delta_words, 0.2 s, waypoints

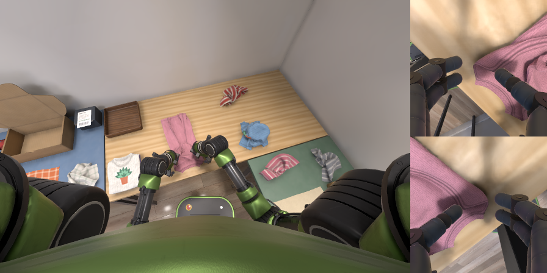R -18 800 281, 0 100 1, 91 0 -42, 40, tips 0 -29 145, 12 28 147, -12 28 147. L -166 800 228, 0 100 0, 42 0 91, 40, tips 0 29 145, 12 -28 147, -12 -28 146. Base. Head 0 63. Camera 853, 0 89 45, 100 0 0

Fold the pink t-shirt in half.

R right 1 down 4 tipaway 0 close 1t500500500i500500500m500500500 L down 4 tipaway 0 open 1t500499500i500500500m500500500 B500500500
